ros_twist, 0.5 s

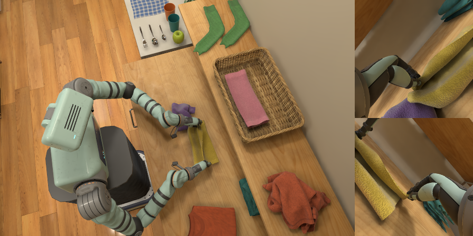R 536 -176 846, 53 7 -84, 84 11 54, 0, tips 13 39 104, 19 43 106, 5 39 104. L 558 37 847, 37 -5 -93, -92 14 -37, 0, tips 10 -30 105, 17 -42 105, 4 -43 106. Base. Camera 358 -400 2130, 8 37 -93, 96 -29 -4

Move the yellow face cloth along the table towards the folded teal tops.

right_twist: {linear: {x: -0.009, y: 0.001, z: -0.034}, angular: {x: 0.01, y: -0.04, z: 0.00}}
right_gripper: {position: 0.000}
right_thumb: {thumb_x: 0.000, thumb_y: 0.000, thumb_z: 0.000}
right_index: {index_x: 0.000, index_y: 0.000, index_z: 0.000}
right_middle: {middle_x: 0.000, middle_y: 0.000, middle_z: 0.000}
left_twist: {linear: {x: -0.005, y: -0.001, z: -0.013}, angular: {x: 0.00, y: 0.00, z: 0.00}}
left_gripper: {position: 0.000}
left_thumb: {thumb_x: 0.000, thumb_y: 0.000, thumb_z: 0.000}
left_index: {index_x: 0.000, index_y: 0.000, index_z: 0.000}
left_middle: {middle_x: 0.000, middle_y: 0.000, middle_z: 0.000}
cmd_vel: {linear: {x: 0.000, y: 0.000}, angular: {z: 0.000}}
